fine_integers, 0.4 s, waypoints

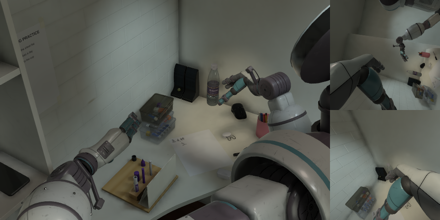R 613 -295 316, 64 44 -63, 55 -83 -2, 119, tips 21 -14 152, 30 130 154, 6 130 155. L 550 255 430, 71 -54 -45, 24 79 -57, 119, tips 21 14 152, 30 -130 154, 6 -130 154. Base. Camera -236 706 1177, 63 -51 -59, -65 -76 -3
61294,-29529,31565,-25124,-7445,-11777,11900,2130,-1358,15191,2994,12956,15361,574,13025,15452,55013,25450,43049,-450,21422,-8130,11900,2138,1351,15194,2990,-12960,15360,580,-13011,15448,0,0,0

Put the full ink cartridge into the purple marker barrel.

61306,-29525,31615,-25128,-7444,-11791,11900,2124,-1353,15192,2996,12954,15362,572,13022,15453,59111,30559,40558,-6012,21391,-9404,11900,2133,1347,15195,2995,-12955,15362,580,-13006,15449,-3,2,0
